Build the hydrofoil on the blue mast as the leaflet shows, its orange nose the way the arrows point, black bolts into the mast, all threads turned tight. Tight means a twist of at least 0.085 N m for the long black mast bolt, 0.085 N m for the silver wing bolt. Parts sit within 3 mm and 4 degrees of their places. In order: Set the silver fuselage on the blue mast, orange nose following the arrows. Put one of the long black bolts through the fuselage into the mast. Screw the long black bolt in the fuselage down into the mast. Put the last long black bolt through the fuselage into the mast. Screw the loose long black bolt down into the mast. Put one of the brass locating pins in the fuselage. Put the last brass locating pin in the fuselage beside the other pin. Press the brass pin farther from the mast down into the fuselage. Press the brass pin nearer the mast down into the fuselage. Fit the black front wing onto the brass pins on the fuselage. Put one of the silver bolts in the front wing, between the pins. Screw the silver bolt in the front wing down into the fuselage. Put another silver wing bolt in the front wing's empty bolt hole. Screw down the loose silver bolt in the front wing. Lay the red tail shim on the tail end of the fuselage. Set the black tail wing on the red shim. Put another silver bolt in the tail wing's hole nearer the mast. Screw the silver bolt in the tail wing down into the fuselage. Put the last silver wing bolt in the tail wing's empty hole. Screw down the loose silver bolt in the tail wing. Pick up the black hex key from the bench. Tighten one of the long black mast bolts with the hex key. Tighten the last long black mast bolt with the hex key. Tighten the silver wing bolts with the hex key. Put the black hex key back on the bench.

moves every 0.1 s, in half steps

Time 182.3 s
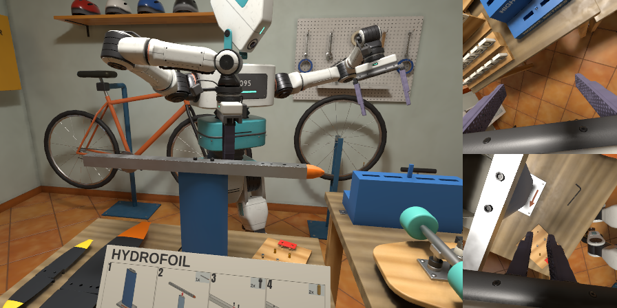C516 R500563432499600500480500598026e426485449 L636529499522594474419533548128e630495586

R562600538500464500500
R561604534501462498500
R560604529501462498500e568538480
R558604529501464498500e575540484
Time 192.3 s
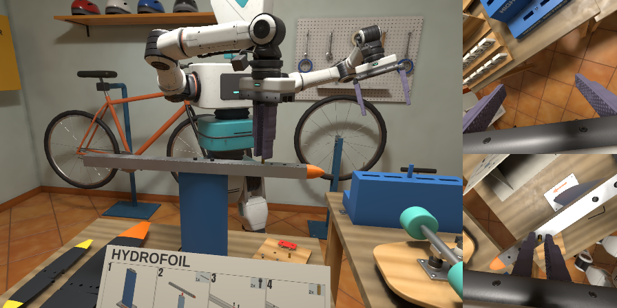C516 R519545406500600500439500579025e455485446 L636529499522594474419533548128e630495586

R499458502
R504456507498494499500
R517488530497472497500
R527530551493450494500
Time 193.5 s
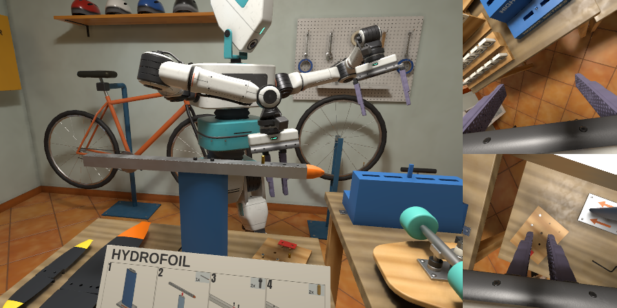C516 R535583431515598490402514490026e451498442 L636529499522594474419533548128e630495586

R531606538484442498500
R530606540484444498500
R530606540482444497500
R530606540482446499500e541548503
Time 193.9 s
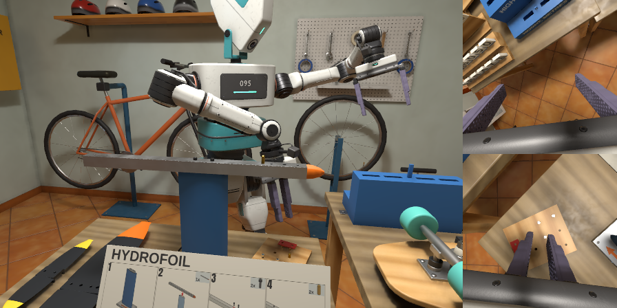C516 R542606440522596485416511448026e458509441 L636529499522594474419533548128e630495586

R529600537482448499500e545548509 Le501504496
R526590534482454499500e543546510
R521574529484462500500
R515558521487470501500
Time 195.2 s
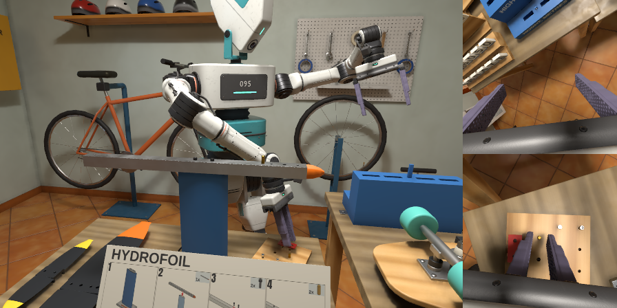C516 R549631448528594480442500418026e470523445 L636529500522594474419533548128e631496586

R508538494
R507542496
R502536499
R501528498
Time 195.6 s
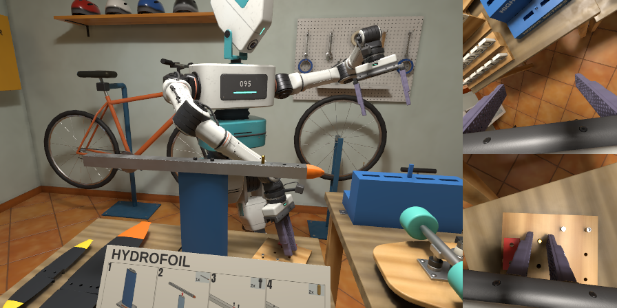C516 R550639447528594480443500418026e473529446 L636529499522594474419533548128e631496586

R500520500
R500512500e507502504
hold
hold
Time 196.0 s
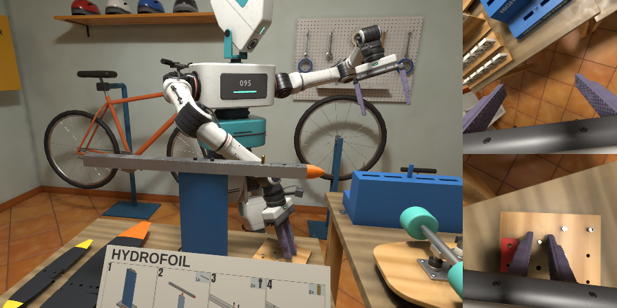C516 R550641447528594480443500418026e474531447 L636529499522594474419533548128e631496586

R500500500500500500474
hold
hold
hold
hold
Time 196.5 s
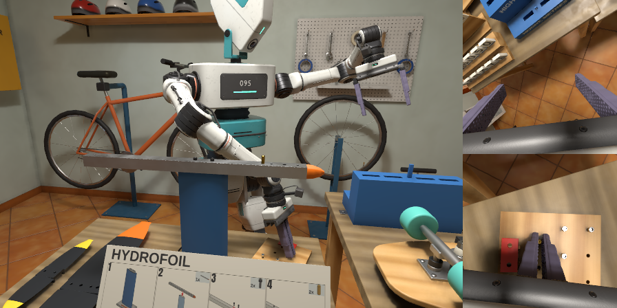C516 R550641447528594480443500418007e474531447 L636529500522594474419533548128e631496586

hold
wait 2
R500486500
R500472500
R500456500
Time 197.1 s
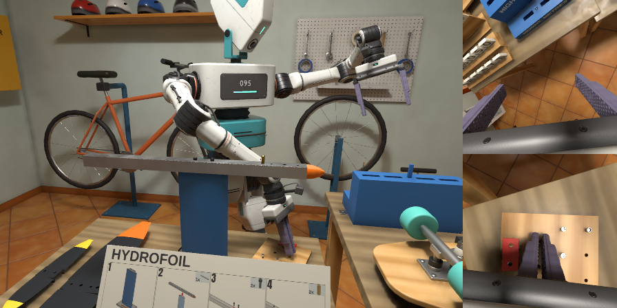C516 R550638447528594480443500418007e473529447 L636529499522594474419533548128e631496586

R498442499
R494420492502504501500
R490400483502506501500e473430484
R483388472501508502500e469418485
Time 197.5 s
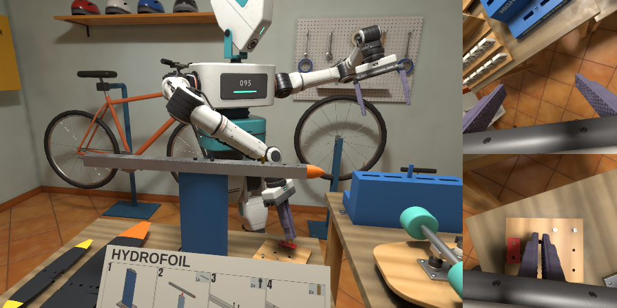C516 R549621445528594480441501420007e468518443 L636529499522594474419533548128e631496586

R479384465501510502500e461422489
R473386461502512501500e454430493
R473382455502514501500e449428498
R473384455502514501500e453434504
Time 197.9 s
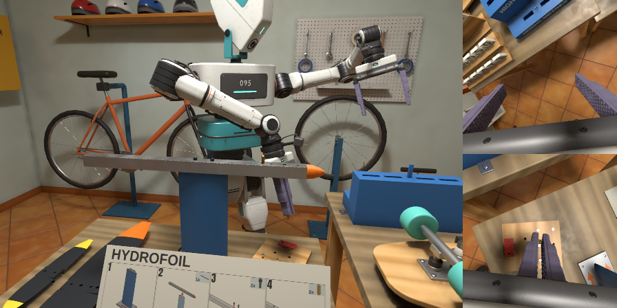C516 R543596437526594478434501425007e458501442 L636529499522594474419533548128e631496586

R474382458500512500500
R474382458499512502500
R474384459501512502500
R476384460502514501500
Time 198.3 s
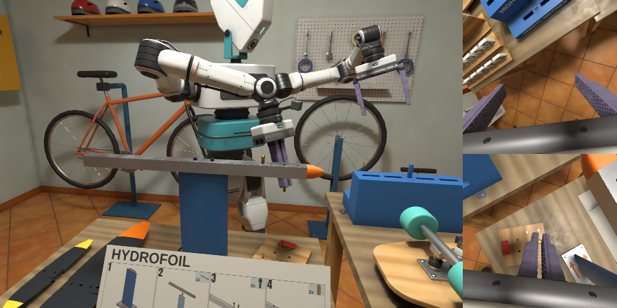C516 R538570428524594477427501431007e449489444 L636529500522594474419533548128e631496586

R476384460500514500500
R474390451500512500500
R474404443499510502500e486466515
R476430437498510501500
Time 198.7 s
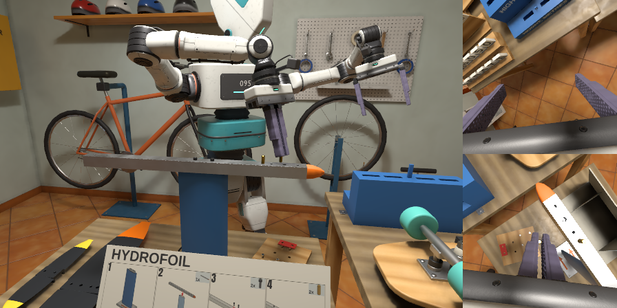C516 R532546418522594475421502438007e443481447 L636529500522594474419533548128e631496586

R481456443496508501500
R487476459
R492488475
R497496489
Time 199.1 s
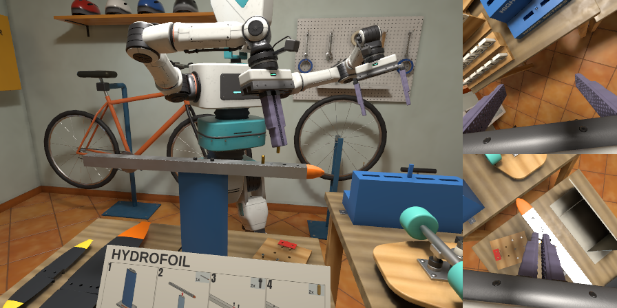C516 R529539408520594473419501441007e443480447 L636529499522594474419533548128e631496586

hold
hold
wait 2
R502502501
hold
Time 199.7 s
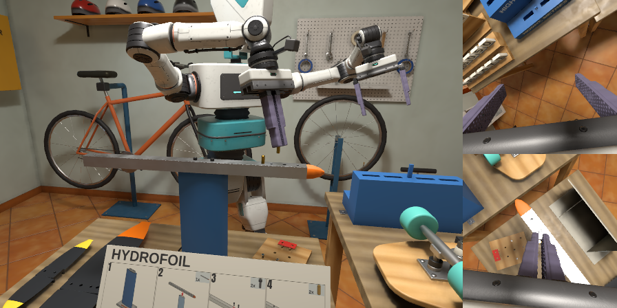C516 R529540408520594473419500441007e443480447 L636529499522594474419533548128e631496586

hold
hold
R507506490
R514512479
R515518477
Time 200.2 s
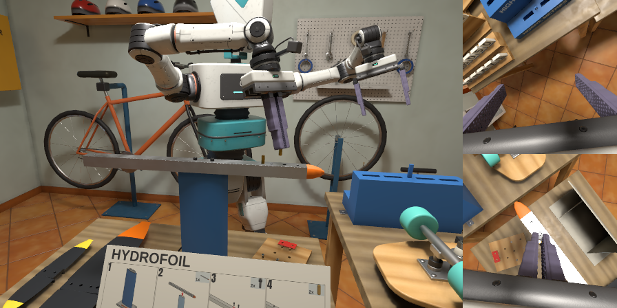C516 R530541406520594473419500441007e445481447 L636529500522594474419533548128e631496586

R511520482
R507516491
R501510496
R500504500
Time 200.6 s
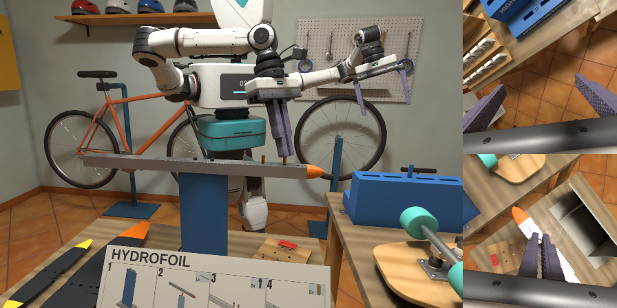C516 R532544404520594473419500441007e447483446 L636529499522594474419533548128e631496586

hold
hold
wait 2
R500502500
R500508500
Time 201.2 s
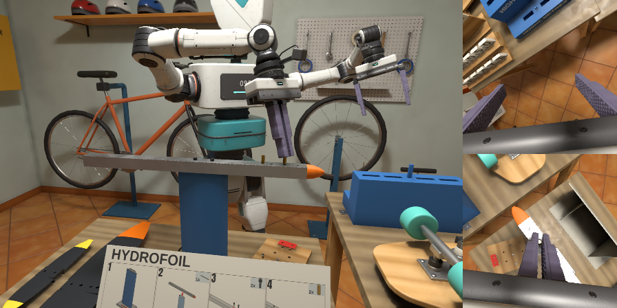C516 R532545404520594473419500441007e447483446 L636529499522594474419533548128e631496586

R500512500
R500512500
R500512500
R498516499499500502500
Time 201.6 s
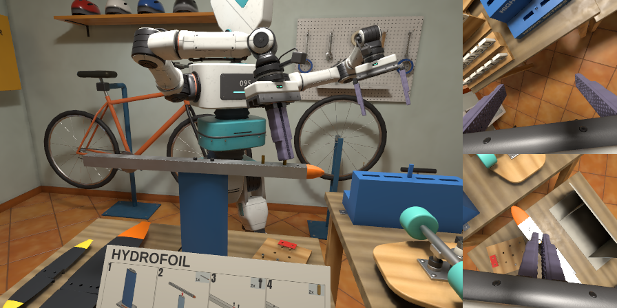C516 R532546404521594472419500441007e447484446 L636529500522594474419533548128e631496586

R498516499
hold
hold
R501502498500500500500
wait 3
R500500500
hold
hold
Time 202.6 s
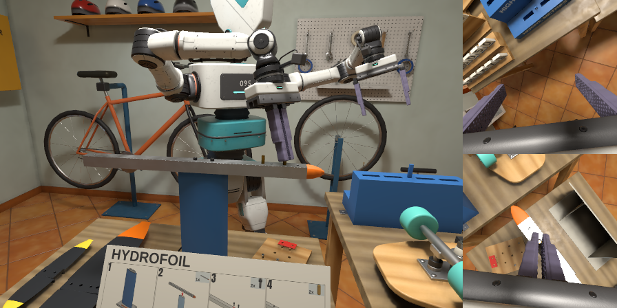C516 R532547404520594472419500441007e447484446 L636529499522594474419533548128e631496586

hold
R500500500500500500511
hold
hold
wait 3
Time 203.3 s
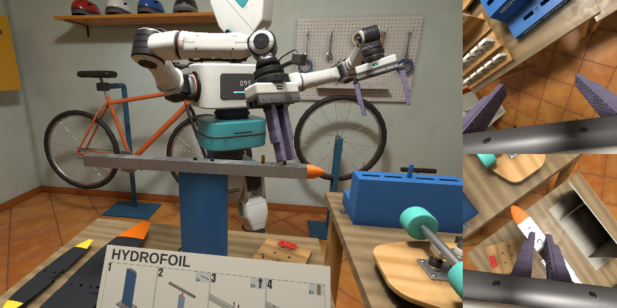C516 R532547404520594472419500441018e447484446 L636529499522594474419533548128e631496586

R500498500502502501500
R498494501505506504500
R498486501511510505500
R499474502517518507500
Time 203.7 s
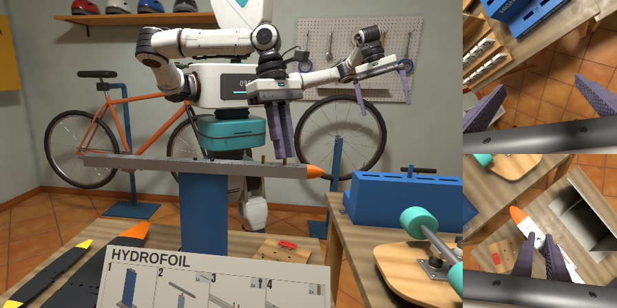C516 R532544404516596476416501446018e449483446 L636529499522594474419533548128e631496586

R499470504520524510500
R499480504522526512500
R499496502523528513500
R500506500522526510500
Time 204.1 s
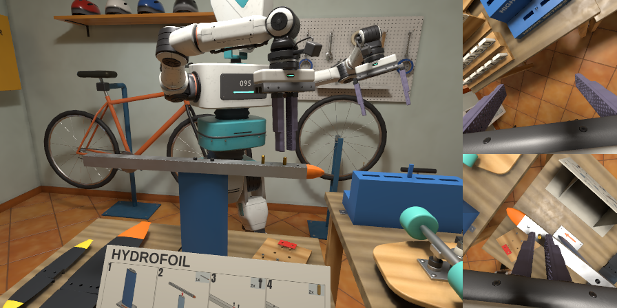C516 R532541404505599491407501464018e462483447 L636529500522594474419533548128e631496586

R500508500518522509482
R498504501512516508500
R499502502507510504500
hold
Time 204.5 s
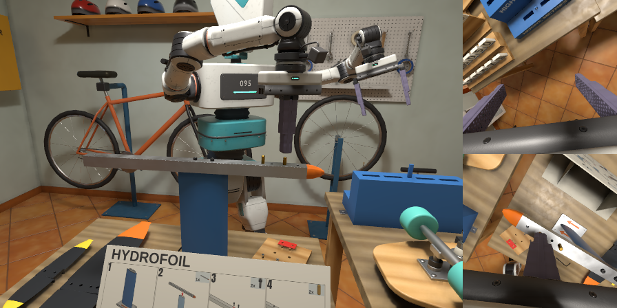C516 R532542405500600499403500474000e471485449 L636529500522594474419533548128e631496586

hold
R500500500500500500500
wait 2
R499510498
R499520498
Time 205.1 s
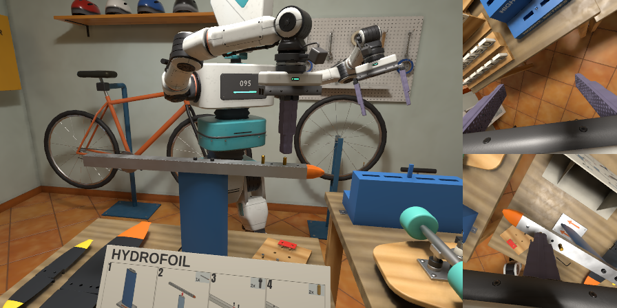C516 R532543405500600499403500474000e471486449 L636529500522594474419533548128e631496586

R499518498
R500512500
R500508500
R500512500
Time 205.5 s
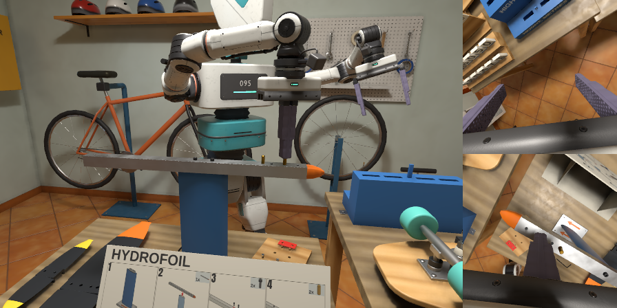C516 R531545404500600499403500474000e470487448 L636529500522594474419533548128e631496586

R500514500
R500516500
R498518499
R498520499
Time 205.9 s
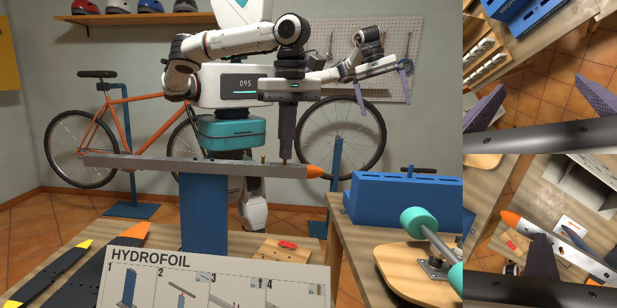C516 R532546404500600499403500474000e470487448 L636529500522594474419533548128e631496586

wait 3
R498514499
R498516499
hold
R498518501
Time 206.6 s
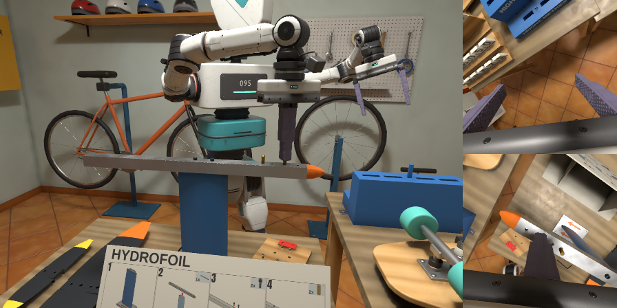C516 R531546404501600499403500474000e470487448 L636529500522594474419533548128e631496586

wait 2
R499518502
hold
R499518504
hold
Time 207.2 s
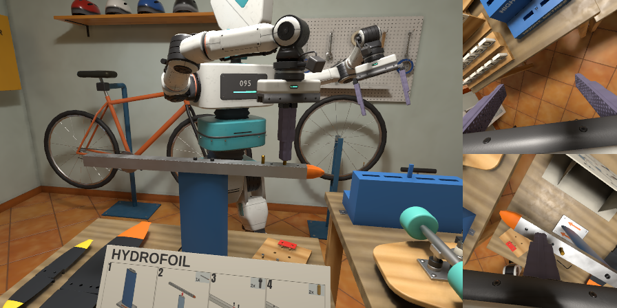C516 R531546404501600498403500474000e469487448 L636529500522594474419533548128e631496586

hold
hold
R501518504
hold
hold
R500518506
hold
hold
R502518507
R502518509
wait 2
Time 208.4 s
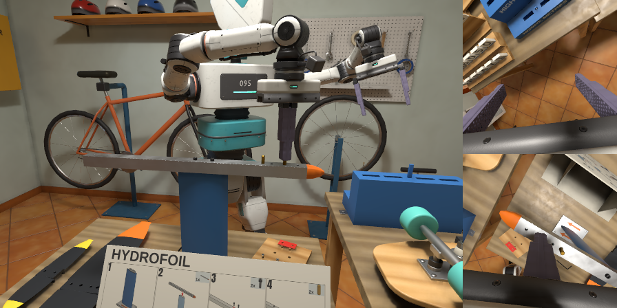C516 R531546405501600498403500475000e469487448 L636529500522594474419533548128e631496586

R502514507
R501510504
R500506500
R501500498
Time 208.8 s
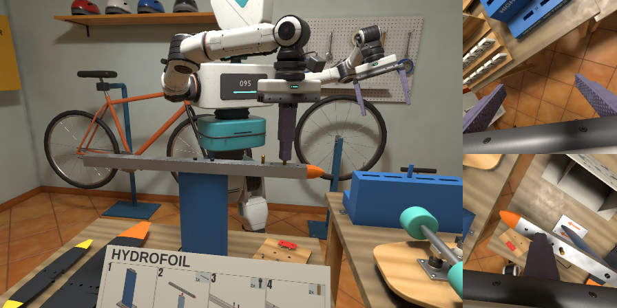C516 R531546405500600499403500474000e470487448 L636529500522594474419533548128e631496586

R501496498
R500496500
R499496502
hold
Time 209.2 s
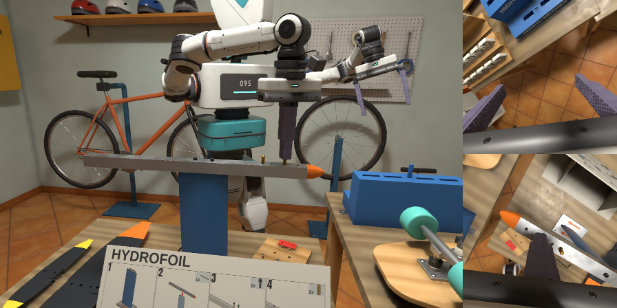C516 R531545404500600499403500474000e471487448 L636529500522594474419533548128e631496586

hold
hold
R498488499
R492476500500498500500
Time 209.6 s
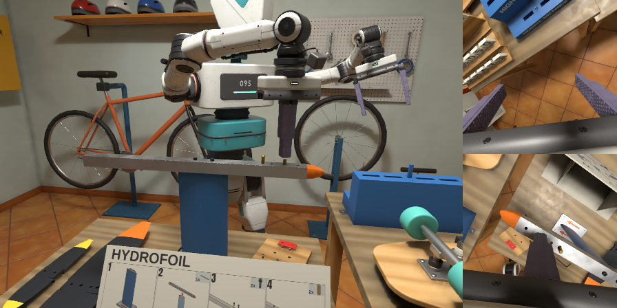C516 R531544404500600499403500474000e471486448 L636529499522594474419533548128e631496586

R478478504500496500500
R460488508500494500500
R453498505
R455504506502496501500
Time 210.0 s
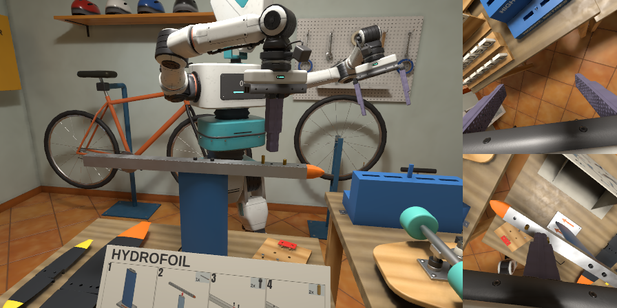C516 R523542406500600499404500471000e462484447 L636529499522594474419533548128e631496586

R469506506502496501500
R482504503
R491502502
hold
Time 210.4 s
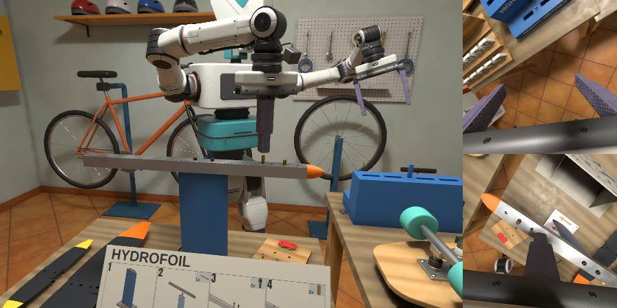C516 R519542406500600500405500470000e456484446 L636529500522594474419533548128e631496586

hold
hold
R500508500
R500516500
R500516500
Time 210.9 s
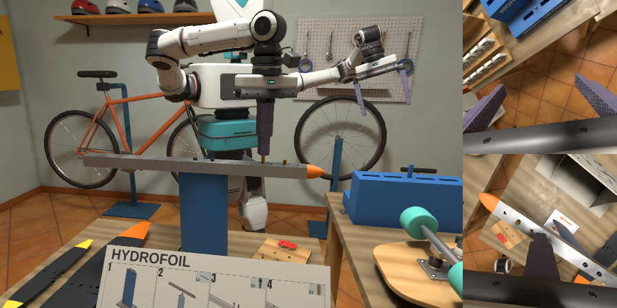C516 R519544406500600500405500469000e456484446 L636529499522594474419533548128e631496586

R500510500
R499510498
R499512498
R499516498
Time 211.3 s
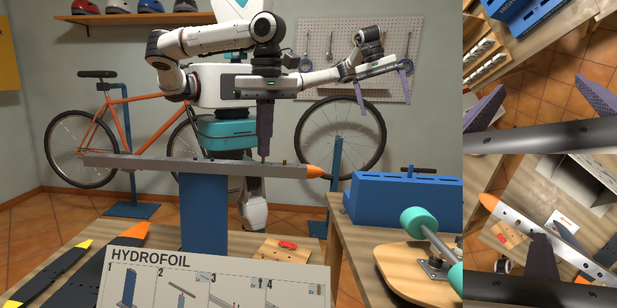C516 R519544406500600500405500469000e456485446 L636529500522594474419533548128e631496586

R499520498
R499522498
R497526497
hold
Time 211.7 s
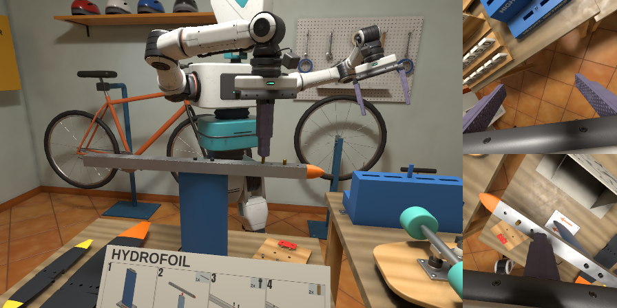C516 R519545406501600499405501469000e455485445 L636529500522594473419533548128e631496586

hold
R495528496
R495530496
R493534494
R493534494
hold
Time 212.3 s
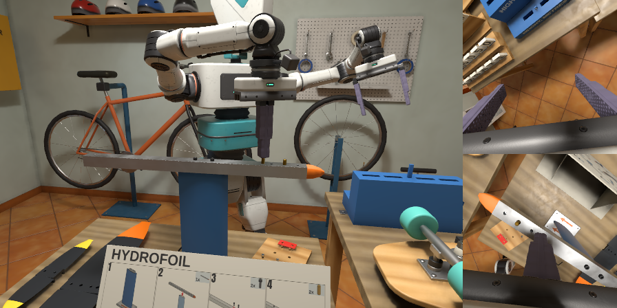C516 R519545406501600499405501469000e455485445 L636529500522594473419533548128e631496586

hold
hold
R493532496
R493534494
R491534493
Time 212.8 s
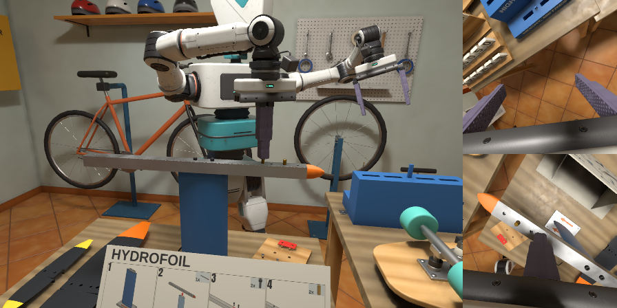C516 R519546406501600500405501469000e455486445 L636529500522594473419533548128e631496586

R491534493
hold
hold
R493534494
hold
R491536493
R491538493
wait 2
R493528496
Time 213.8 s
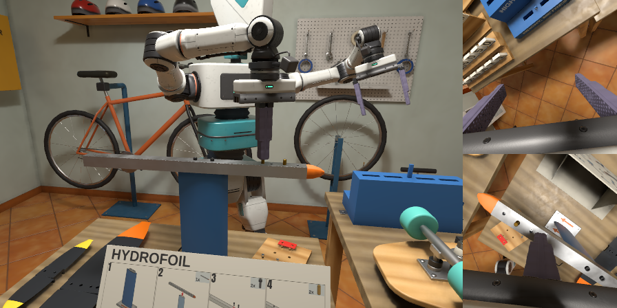C516 R519546406502600499405502469000e454486445 L636529500522594473419533548128e631496586

R497520497
R498510499
R500502500
R500496500
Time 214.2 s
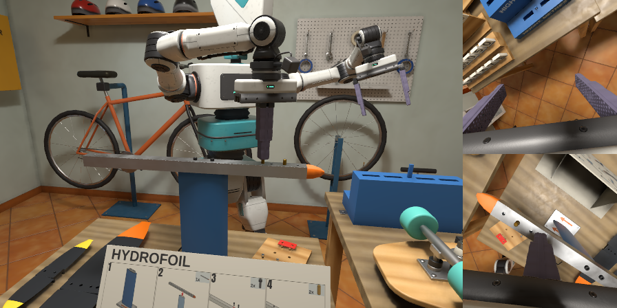C516 R519546406500600500405500469000e455486445 L636529499522594474419533548128e631496586

R500494500
R500494500
hold
hold
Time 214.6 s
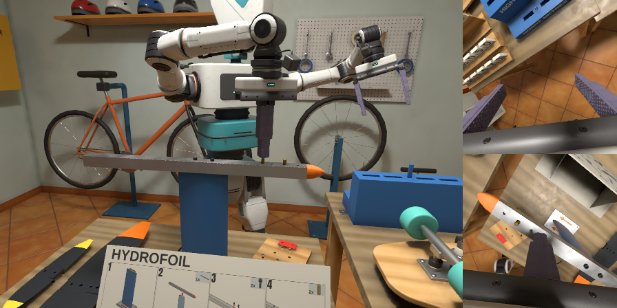C516 R519545406500600500405500469000e456485445 L636529499522594474419533548128e631496586

hold
R500490500
R500476500500500500540
R500460500500500500540
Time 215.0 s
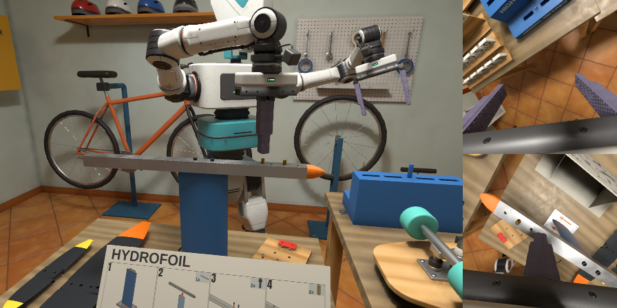C516 R519542406500600500405500470000e456484446 L636529499522594474419533548128e631496586

R496452499500500500540
R469454493502506501540
R435464486504514499540e455482504
R407494482507520498540e425494500
